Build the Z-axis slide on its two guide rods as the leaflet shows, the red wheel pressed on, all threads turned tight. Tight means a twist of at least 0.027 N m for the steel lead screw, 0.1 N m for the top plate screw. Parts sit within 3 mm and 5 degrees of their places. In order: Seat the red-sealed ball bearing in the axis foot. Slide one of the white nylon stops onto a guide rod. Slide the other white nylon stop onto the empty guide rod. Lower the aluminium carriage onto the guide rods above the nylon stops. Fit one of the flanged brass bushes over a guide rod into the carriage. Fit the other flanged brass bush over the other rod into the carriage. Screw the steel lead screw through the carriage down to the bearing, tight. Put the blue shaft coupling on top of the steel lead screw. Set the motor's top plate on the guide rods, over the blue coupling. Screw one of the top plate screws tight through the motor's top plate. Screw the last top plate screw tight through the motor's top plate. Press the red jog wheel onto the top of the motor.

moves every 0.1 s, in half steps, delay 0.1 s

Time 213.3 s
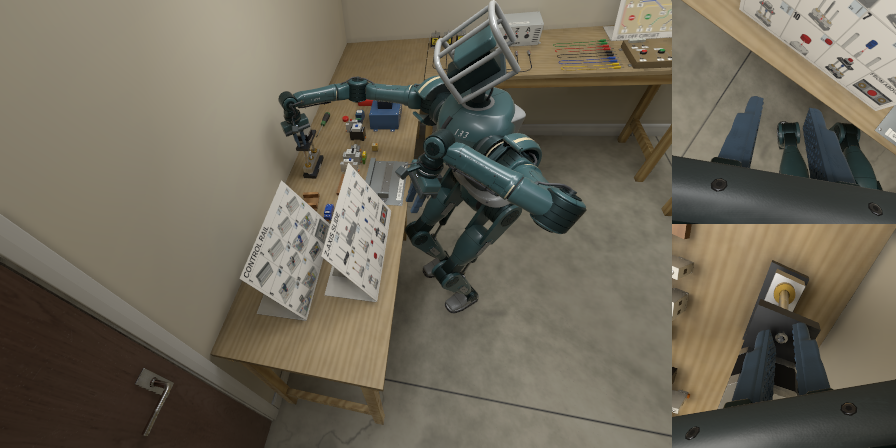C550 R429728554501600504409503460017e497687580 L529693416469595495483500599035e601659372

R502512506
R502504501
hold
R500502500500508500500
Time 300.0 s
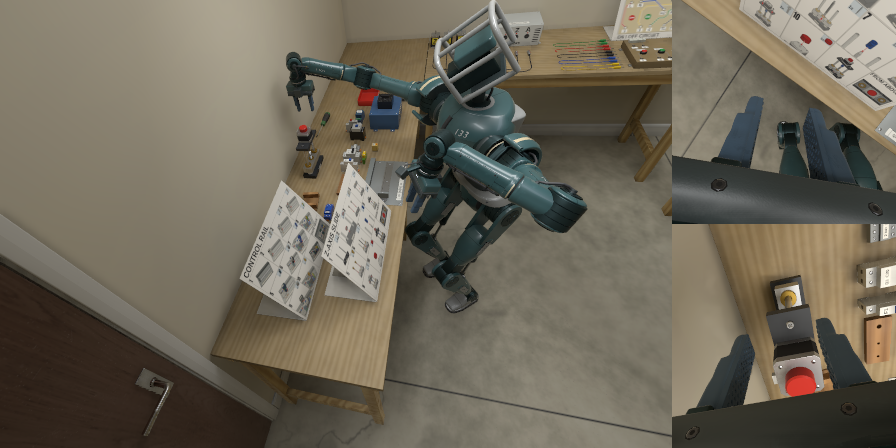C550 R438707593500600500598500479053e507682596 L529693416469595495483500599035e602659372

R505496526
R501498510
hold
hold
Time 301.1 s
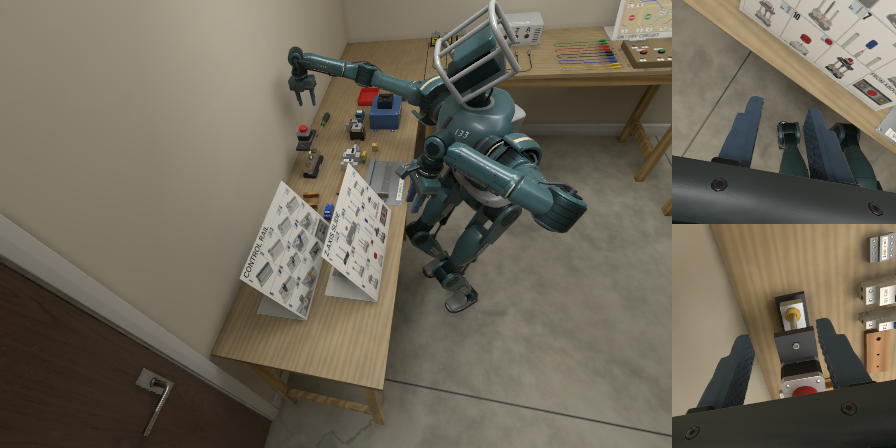C550 R439706598500600500598500480053e508682597 L529693416469595495483500599035e602659372

done
